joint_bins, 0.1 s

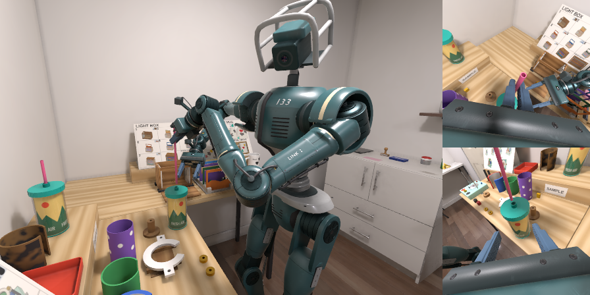R joints 80 101 -121 128 -30 13 -94, 337 -274 180, 54 65 -53, 76 -65 -1, 66. L joints 58 -5 -56 105 -139 82 21, 407 -197 359, 35 -69 -63, -89 -45 0, 7. Torso joints 485. Base. Camera 599 570 517, -44 -87 -23, -89 45 2

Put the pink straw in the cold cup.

128 128 128 128 128 128 128 154 127 129 127 129 127 127 128 16 128 128 128 128
